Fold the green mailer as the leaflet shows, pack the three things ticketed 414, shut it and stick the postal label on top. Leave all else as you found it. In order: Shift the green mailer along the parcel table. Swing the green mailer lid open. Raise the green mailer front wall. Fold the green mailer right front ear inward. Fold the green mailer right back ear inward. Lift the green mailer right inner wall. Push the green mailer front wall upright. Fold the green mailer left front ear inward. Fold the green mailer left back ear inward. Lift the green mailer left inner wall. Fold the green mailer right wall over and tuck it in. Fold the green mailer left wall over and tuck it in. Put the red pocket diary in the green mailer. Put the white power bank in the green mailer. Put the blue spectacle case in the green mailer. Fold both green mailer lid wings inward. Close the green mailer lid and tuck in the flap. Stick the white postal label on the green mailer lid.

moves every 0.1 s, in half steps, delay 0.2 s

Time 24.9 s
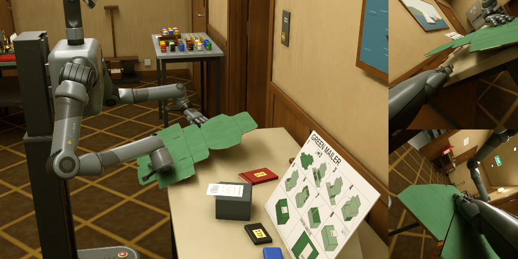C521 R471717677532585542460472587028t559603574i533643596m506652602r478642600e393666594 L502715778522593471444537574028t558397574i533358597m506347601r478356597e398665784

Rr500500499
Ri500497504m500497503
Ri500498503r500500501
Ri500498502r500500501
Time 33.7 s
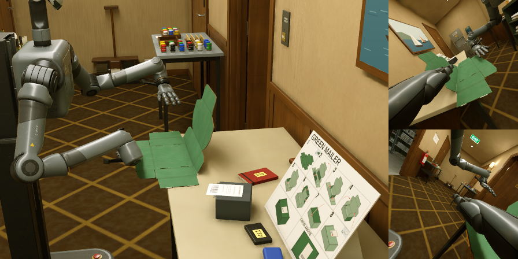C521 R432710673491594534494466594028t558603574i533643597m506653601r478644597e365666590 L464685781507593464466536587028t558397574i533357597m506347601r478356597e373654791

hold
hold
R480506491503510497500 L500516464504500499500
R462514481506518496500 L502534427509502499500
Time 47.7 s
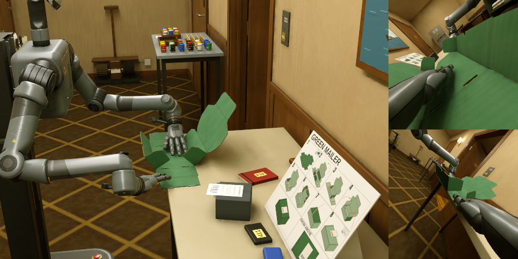C521 R456712618517593532541464583027t558603574i533640600m506653601r478644597e354662586 L475715719505597476485524596028t558397574i533357596m506347601r478356597e387666768

R469564504507514498500
R501554515504508499500 Lm500518516
R525534521
R532510525
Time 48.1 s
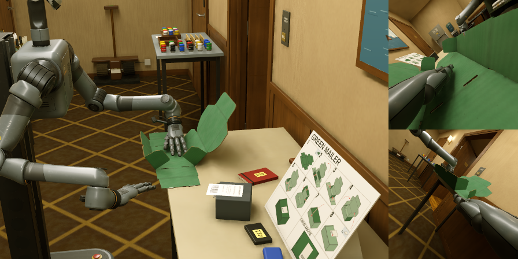C521 R443722618525590536551456574027t558603574i533640600m506653601r478644597e339661595 L475715719505597476485524596028t558397574i533358597m506347601r478356597e387666768

R530490523
R518468515
R509452505
R508434503497494501500
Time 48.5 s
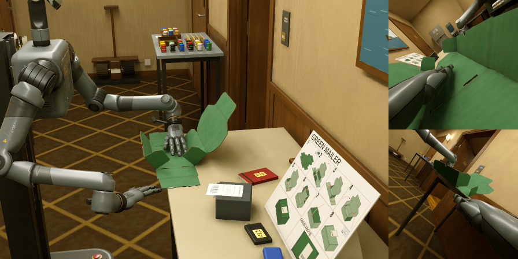C521 R448725623525590536552456573027t558603574i533640600m506653601r478644597e344664596 L476715719505597476485524596028t558397574i533357596m506347601r478356597e387666768

R513420504492488504500
R528416510489478507500
R541418516487472508500i500500499
R545424524487470508500r500501498
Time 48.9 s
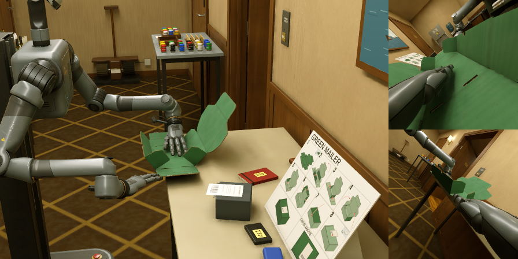C521 R450712624523591535549458577027t558603574i533640600m506653602r478643598e344661592 L475715719505597476485524596028t558397574i533357596m506347601r478356597e387666768

R540430531485468506500i500500499
R536440544486468504500i501504495r500503496 Lm500518517
R534444556487468506500
R531450570487468506500r500504496
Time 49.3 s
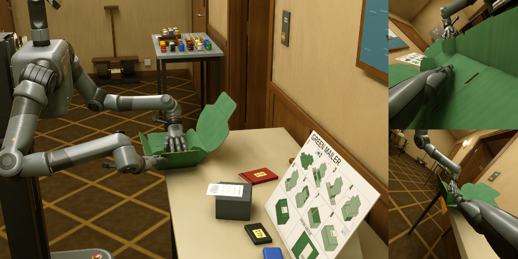C521 R457696628511595529532469590026t558603574i533638602m506653601r478642599e360659581 L476715719505597476485524596028t558397574i533357596m506347601r478356597e387666768

R530460567488470504500r500504495
R527482509493482502500m500499502r500504495 Li500501501m500517516
R522506446r500504496 Lm500518516
R519522418r500503497
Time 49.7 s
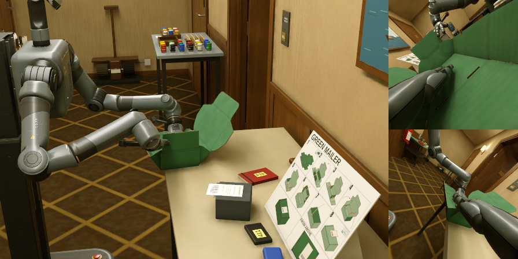C521 R462685640503598520510480597028t558603574i533640601m506654600r478642599e380657578 L476715720506597476484525595029t558397574i533357596m506347601r478356597e386666768

R518532422504504501500m500496504r500504496 Li499502503
R514542435m500495505r499505494
R508546444504506499500m500497502r499505494
R503544442506508500500m500499501r499505494 Li500500501
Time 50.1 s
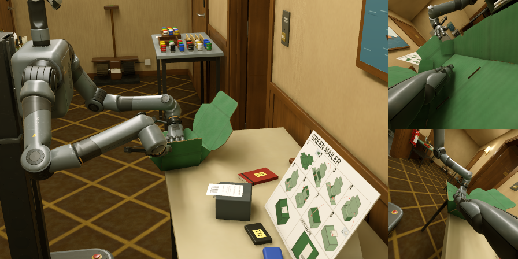C521 R466688627502598520507480598027t558603574i533640600m506653602r478642599e381654576 L476715719505597476484525596028t558397574i533357597m506347602r478356597e386666768

R498534438511510499500 Lm500518515
R488512430518514498500m500501499r500501500
R480492428523518495500m500501499r500497503 Li500501501
R484490452516512497500r500497504 Li500501500
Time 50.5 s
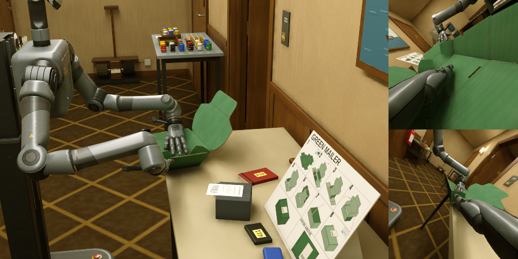C521 R467697614503597525512475596026t558603574i533640600m506652603r478647593e378655576 L476715719505597476484525596028t558397574i533357597m506347601r478356597e386666768

Rm500501499 Li500501501m500518516
R502500501 Li500500499m500517515
R504500501499500502500
R502500501 Li500499498m500518516
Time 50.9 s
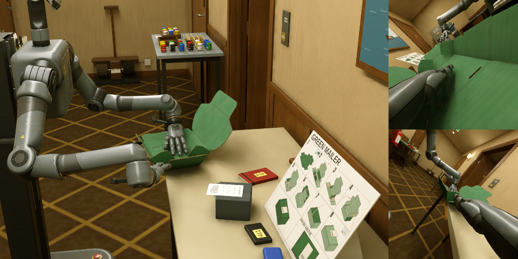C521 R463695604509593536519463591027t558603574i533640600m506653602r478645596e372655576 L476715719505597476484525596027t558397574i533358598m506348602r478356597e387666768

hold
Rt510493504i500499501m500498502r500499501 Li500499498
Rt522468520i498487511m500487511r501494506 Li500499497m500517515
Rt513438538i497475519m500476517r502484514 Li500499497
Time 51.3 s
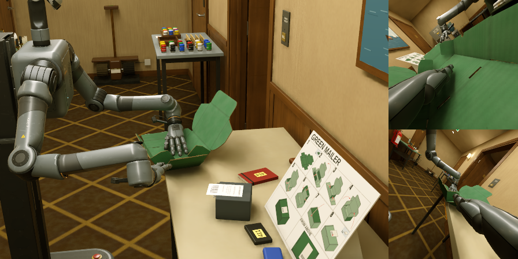C521 R464695604508593536520464591027t558603574i533640600m506653601r478645597e372655576 L476715719505597476484525596027t558397574i533358598m506348602r478356597e387666768

Rt479416544i497474516m500465518r503475518 Li500499496
Rt445418530i498481510m500470511r503473516 Li500498495
Rt447444510m500480505r502481509 Li500497494
Rt470470499m500491502r501488505 Li499500500m500517516
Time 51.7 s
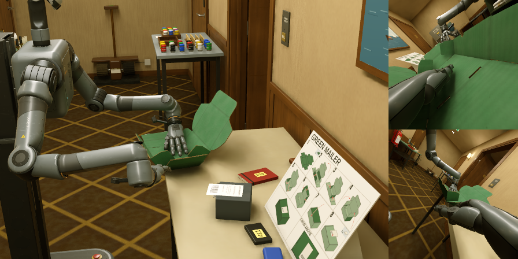C521 R464695604508593535520464591060t573545612i530616619m506627619r480628611e372655576 L476715719505597476484525596028t558397574i533357597m506348602r478356597e386666768

Rt487488497 Li500500502
Rt493495498
Li500501503
R513480504496500499500t498500500
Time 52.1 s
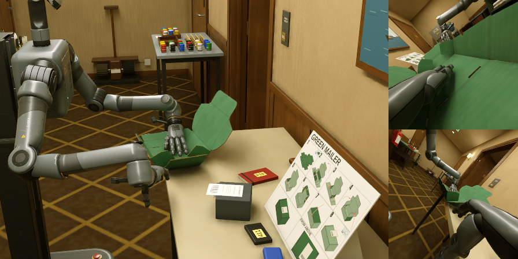C521 R464695604508593535520464591096t521488622i529606624m506607625r482608621e372655576 L476716720505597476484524596029t558397574i534356594m506346601r478356596e386666768

R534444512490498499500
R547420518485496499500 Li500501501
R551414519485496499500 Li500502502
R546422526486500497500 Li500502501
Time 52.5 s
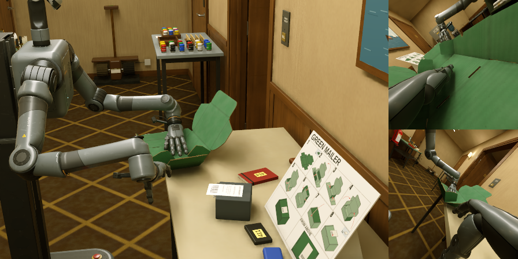C521 R467690605508594532519467592096t517487622i529606624m506607625r482607621e374654575 L476715720505597476484524596029t558397574i533356596m506347601r478356596e386666768

R537432536486502497500 Li500501500
R517452556485510499500
R499472578485522499500
R486488592487530500500 Li500499500
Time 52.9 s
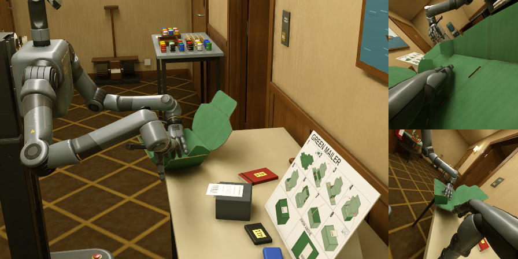C521 R476673611509597522518477596096t517487622i529606624m506607625r482607621e385649571 L476715719505597476484524596028t558397574i533357596m506347601r478356596e386666768

R480494597487530500500
R479498599487530502500e502510507 Li500501501
R479500599487530502500e515514511 Lm500518516
R477508598489530501500e520518517 Li500501500
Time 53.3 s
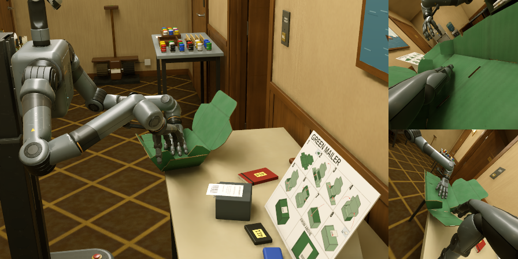C521 R474669629512599509536487592096t517487622i529606624m506607625r482607621e383648571 L476715720505597476484524596029t558397574i533356595m506347601r478356596e386666768

R476518591494532500500e517524525 Li500500501
R473530586497532501500e511536535 Li500501502m500519516
R472540583497532501500 Li500501501
R470544583497532501500 Li500499499
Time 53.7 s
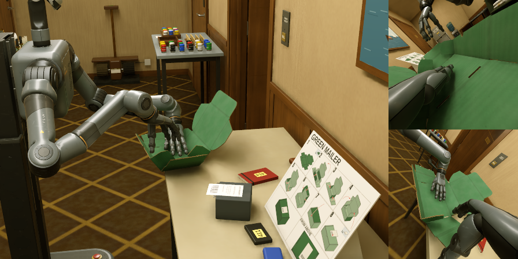C521 R468671649511599498556495583096t517487622i529606624m506607625r482607621e387652574 L476715719505597476484524596029t558397574i533357596m506347601r478356596e386666768

R470546583497532501500 Li500500499
R472554571497528501500 Li500501501
R481566551497520503500 Li500501501
R493576527496512507500 Lm500519517
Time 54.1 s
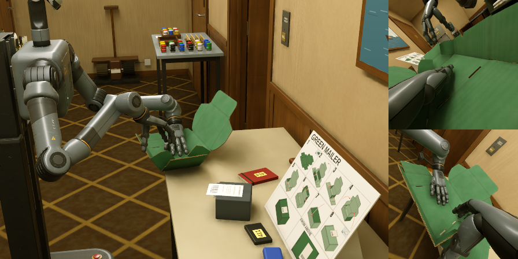C521 R462679667508599494574498567096t517487622i529606624m506607625r482607621e389662586 L476715719505597476484524596029t558397574i533356596m506347601r478356596e386666768

R504580512495506509500
R523558508496502513500
R540522512497500520500 Li500501501
R548500514495502528500
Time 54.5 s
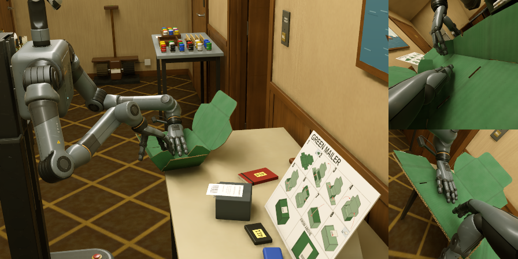C521 R459695674503599490581503558096t517487622i529606624m506607625r482607621e388667593 L476715719505597476484524596029t558397574i533357596m506347601r478356596e386666768

R546500513491502533500
R533510509487500533500
R515520501483500530500
R501522496486500523500t500502501 L494502504
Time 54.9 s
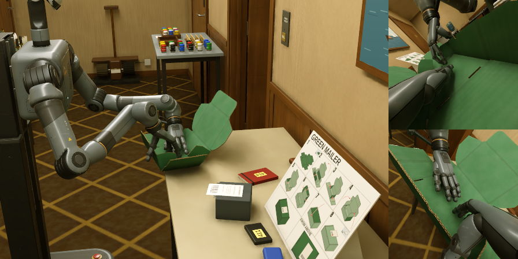C521 R467697677484598486580521557096t517486621i529606624m506607625r482607621e401667601 L476715719506597476484524596028t558397574i533357596m506347601r478356596e386666768

Rm500502501 L494478504
R496528492494500511500t500502501 L483468524509500503500m500517515
Rm500502502 L469476553509492503500
Rm500503502 L457486572507488504500m500506504
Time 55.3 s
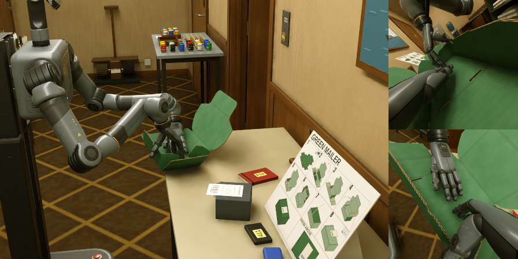C521 R469697678473594479576534555096t517487622i529606624m506606623r482607621e409665606 L475713719505597478484523596025t558397574i533358597m506354608r478356596e386666769

Rt499503501m500504502 L450490580505486504500m500499499
L448492584504486501500m500498498
Rm500505502 L448492584504486501500m500488490
L449492582503484503500m500487488
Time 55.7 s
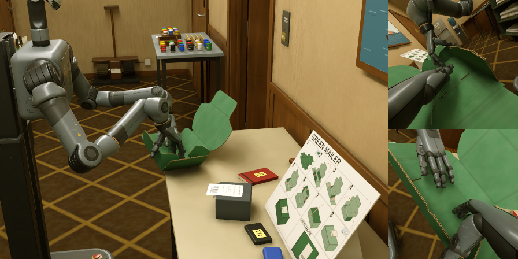C521 R469697678473594479576534555096t517487622i529606624m506605624r482607621e409665606 L466708733505598482476519595020t558397574i533358597m506364617r478356596e374666777

R494528492m500506502 L450492580503484503500m500490491e432490519
L450492580503486503500m500493493
Rm500507501 L450492580503486503500
L448494573504486501500m500498498
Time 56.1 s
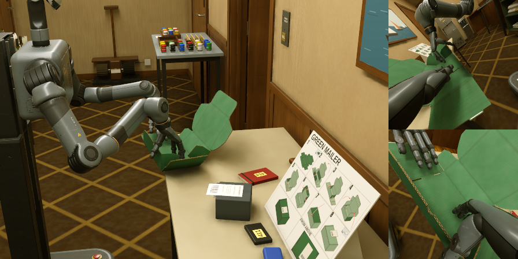C521 R469697678473594480576533555096t517487622i529606624m506605625r482607621e408665606 L454706751506599484465517592026t558397574i533358597m506351605r478356596e358664783

Rt500501500m500508500 L445494564504484501500
L435494535503484503500
L425496502503486505500
Rt500499500m500509500 L418496481503488503500
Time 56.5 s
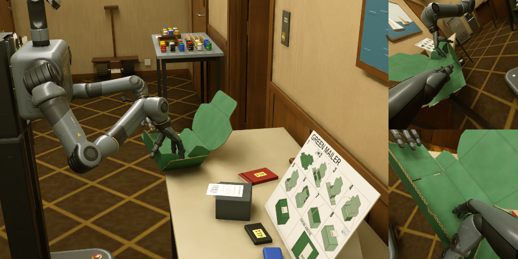C521 R469697678474594480576533556096t517488622i529606624m506605625r482607621e408665606 L442704767508599487455515588028t558397574i533358597m506347601r478356596e344660785

Rm500509499 L415496471503488503500
Rm500510499 L414496467503486503500e402476452
Rt501501500 L413498464503486503500e403468444
L427498454503496503500e422468450
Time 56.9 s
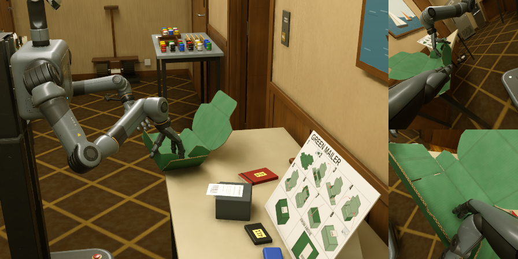C521 R469697678474594480576533555096t517487622i529606624m506606625r482607621e408665606 L424703765507599490446512583028t558397574i533358597m506347601r478356596e323656780

Rm500510499 L447502438499506502500e448474466
L472504446497510501500e472484482
L492504474
Rt499500500 L504502495
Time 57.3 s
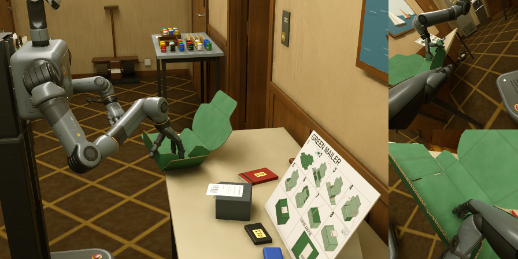C521 R468697677474594480576533555096t518487622i529606624m506606625r482607621e408665606 L407702755507599492443511581028t558397574i533358597m506347601r478356596e306649769

Rm500510499
Rt499501500
Rt500502500m500511499
Rt500503500
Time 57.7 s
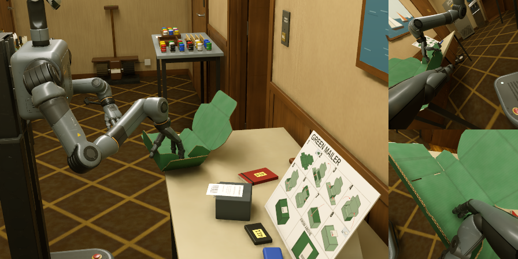C521 R469697678474594480576533555096t517487621i529606624m506606625r482607621e408665606 L406702751507599491445511583028t558397574i533358597m506347601r478356596e305648769

L508504501
Rt500503501 L510504501
Rt500503501m500511499
Rm500512499
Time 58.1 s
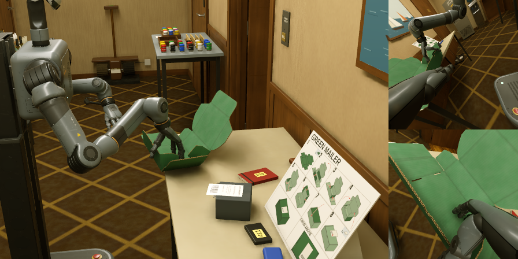C521 R468697677474594480576533555096t518489621i529606624m506606625r482607621e408665606 L406702751507599491445511583028t558397574i533358597m506347601r478356596e305649769

hold
hold
hold
hold
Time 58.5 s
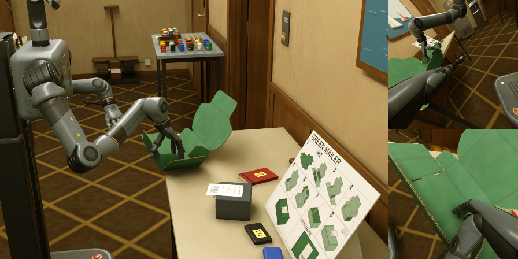C521 R468697677473594480576533555096t518491622i529606624m506607625r482607621e408665606 L406702751507599491445511583028t558397574i533358597m506347601r478356596e306649769

Rt499502501
L505502497
R498526493 L515506474500506500500
R498524493t500502500m500512498 L527512444498510499500
R498522493 L537512453501500503500
L542510481508486507500
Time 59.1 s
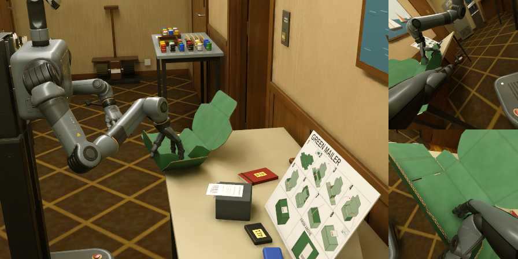C521 R468696677473594479576534555096t517491623i529606624m506607625r482607621e408665606 L407703747507599490447512584028t558397574i533358597m506347601r478356596e307650769

L559504501514482509500
R499522496 L578496512514488509500e578546520
L590494516510504508500e600542534
Rm500509499 L590492514505520504500r500499500e610530544
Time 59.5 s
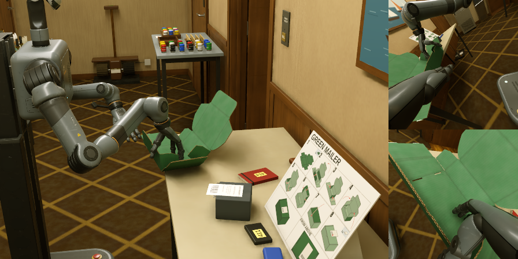C521 R468696677473594479576535555096t517492622i529606624m506609624r482607621e408665606 L417704744502600498440503580028t558397574i533358597m506347601r478356597e315656771

L589488511501530503500r500499500e614518543
L587486504502534501500
L587484500502534501500
Rm500509499 L586482495504532501500
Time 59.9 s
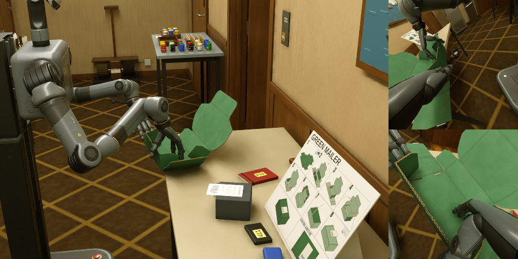C521 R468696677472594479576535555096t517492622i529606624m506608624r482607621e409665606 L436702747499600502454498589028t558397574i533358597m506348602r478355597e338663779

L582486477504532506500m500499498
L572496457504528508500r500501500
L557504445505526510500m500498498
L542508445504526512500i500499499m500499499
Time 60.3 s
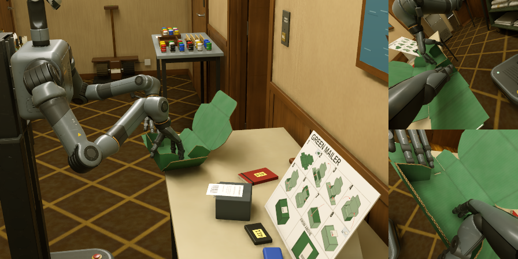C521 R468696677472594479576535555096t517492622i529606624m506608625r482607621e409665606 L452699744497600505477494597027t558397574i533358597m506348603r478355597e364662784

L526508450504528512500
Rt501501501m500509499 L512508460505530510500m500501501
L504504489503510503500i500499499
L501500522497482495500i500499499
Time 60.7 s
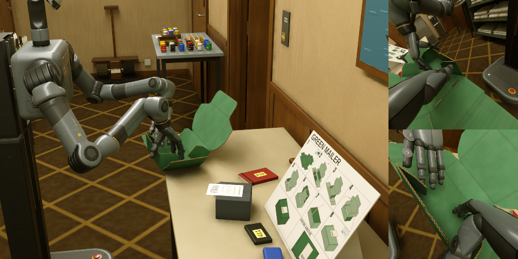C521 R468696677472594479576535555096t517492622i529606624m506608625r482607621e409665606 L459700733490599511499489599028t558397574i533358597m506347601r478356597e383660780

Rt500502500 L493498546494468492500i500499499
Rt500501500 L482498553492466491500e427514517
Rt500501500m500508499 L464498556492466493500
L446498560494466494500i500500499
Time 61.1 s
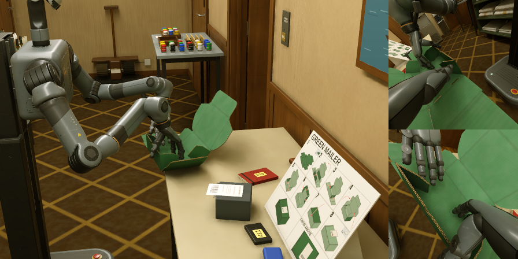C521 R468696677472594479576535555096t518491622i529606624m506608625r482607621e409665606 L458699738492599508486491599028t558397574i533357596m506347602r478356597e380660781

L445500568492464497500i500501500
L457502576491464501500
L486508580490466503500i500500501
Rt499501500 L513514580490468505500
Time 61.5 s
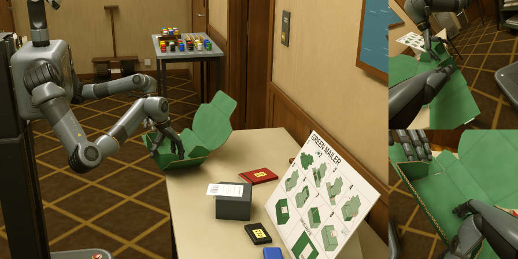C521 R468696677472594479576535555096t518491622i529606624m506608624r482607621e409665606 L447699751495600500460498592028t558397574i533357596m506347602r478356597e359662785

Rm500507499 L534518581487470506500
L545518579488472504500
L535514554492480504500
hold
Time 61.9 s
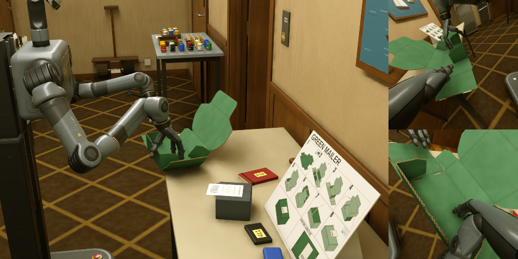C521 R468696677472594479576535555096t517492622i529606624m506608624r482607621e409665606 L450701768493599490440504580028t558397574i533357596m506347602r478356597e353661786

L506502502
hold
Rm500507500
hold
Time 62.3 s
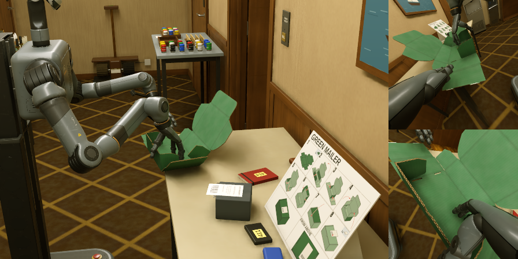C521 R468696677472594479576535555096t517491622i529606624m506608624r482607621e409665606 L453702773493599487435506576028t558397574i533357597m506347602r478356597e356661786

Rt500501500
L503502499
Rm500507500 L508504501
L541512510500498500500
Rm500507501 L575522521498498499500
Rm500506501 L593528525496498499500
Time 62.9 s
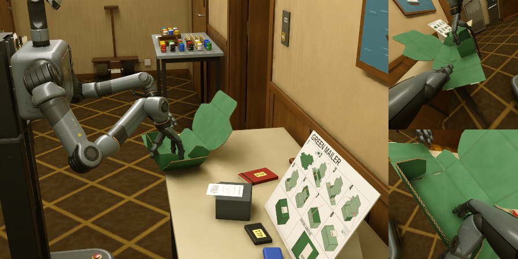C521 R468696677472594479576535555096t517492622i529606624m506608624r482607621e409665606 L454703773493599487435505576028t558397574i533357597m506347602r478356597e356661786

Rt501500500 L592528521497498497500
L577524492497500497500
L555516462497502497500
R496524492m500508499 L524506443501506498500
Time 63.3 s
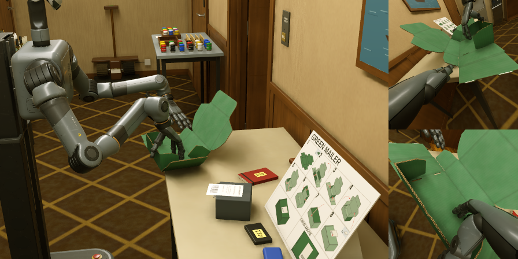C521 R469696677472594479576535555096t518491622i529606624m506607625r482607621e409665606 L472708778495599485434508575028t558397574i533357597m506347602r478356597e374660785

L491496440504510501500
L456484449507514504500e463514498
Rt499501500m500508499 L436474457511518506500i500501500e450510504
L440472446513516506500
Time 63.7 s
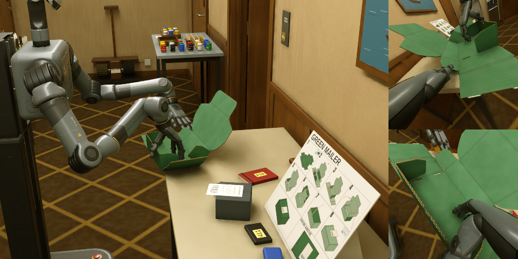C521 R468696677473594479576534555096t518491622i529606624m506607625r482607621e409665606 L474708766494599486438507578028t558397574i533357597m506347602r478356597e379661782

L456476430510508508500i500499499
Rm500507499 L472482421506492506500i500499499
L485488419503474503500i500499499
L490492425503466499500
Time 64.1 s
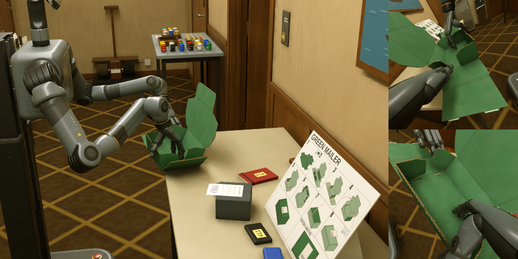C521 R468696677472594479576535555096t518492622i529606624m506607625r482607621e409665606 L461702754489599495444498583028t558397574i533358597m506347602r478356597e369663782

L490492429505464497500
L493492434507466498500m500498498
Rm500507499 L499494441509466499500m500498497
L511500449509466499500m500498498e498524457
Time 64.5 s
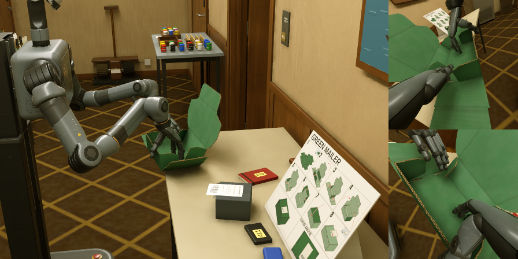C521 R468696677472594479576535555096t518492622i529606624m506607624r482607621e409665606 L458699738491599495425496566027t558397574i533357596m506349603r478356597e362667777

L521504456509466499500m500498498e510522453
L529508463511466499500
L530508472510470501500
L512504496502494501500m500499499
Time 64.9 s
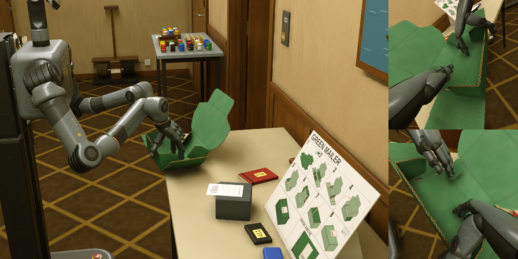C521 R468696677472594479576535555096t518492622i529606624m506608624r482607621e409665606 L460698728493600500410494544029t558397574i533357596m506346601r478356597e361672768

L487500521496520501500
Rm500506501 L475500538492532499500m500499499
L477500543489534501500
L486504548489532501500
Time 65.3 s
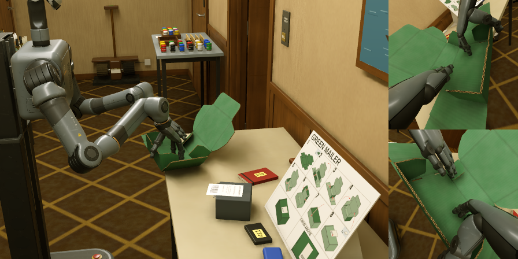C521 R468697677472594479576535555096t518492622i529606624m506608624r482607621e409665606 L460699728493600500411493545029t558397574i533357596m506345599r478356597e363673766

L494506555489532501500
L498510563489532502500
L496512568487530500500m500501501
L483514570486520491500t499499500
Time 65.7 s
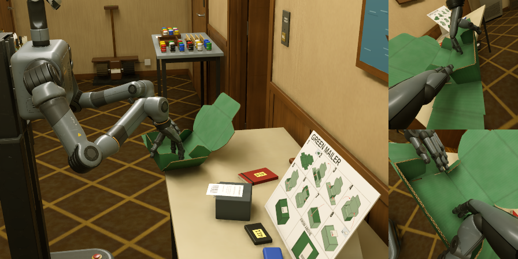C521 R468696677472594479576535555096t518492622i529606624m506607625r482607621e409665606 L457699739493600494425498566030t558397574i533357596m506344599r478356597e358668775

L465518573486508485500t500499500
L451520570490498480500m500502502e416496493
L442520565491494478500
L435522556492488474500m500501501
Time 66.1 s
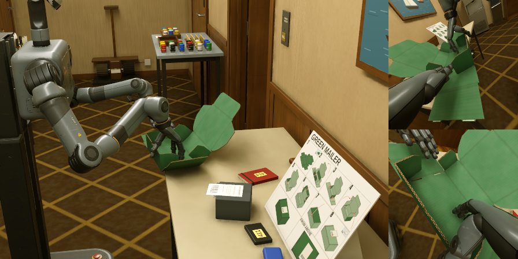C521 R469696677472594479576535555096t518492622i529606624m506607625r482607621e409665606 L451702754500599485433511574029t558397574i533357596m506346600r478356597e352665781

L435522550494486475500
L458514530499490485500
Rm500507499 L489506509
hold
